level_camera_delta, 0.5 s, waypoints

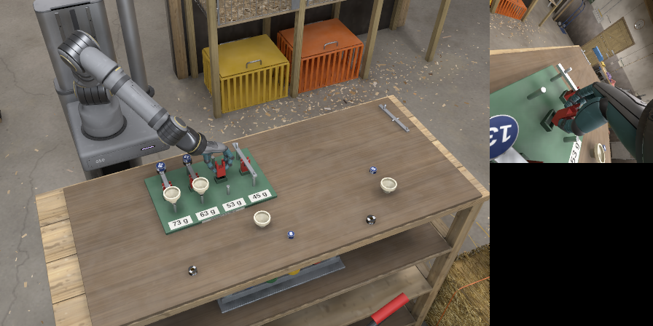R -79 1082 1040, 15 98 -11, 90 -8 44, 21, tips 13 22 104, 20 56 105, 5 56 105. Base. Camera 1160, 0 72 70, 100 1 0

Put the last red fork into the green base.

R500505500501499502486t501512497i499493498m500494498 B500500500
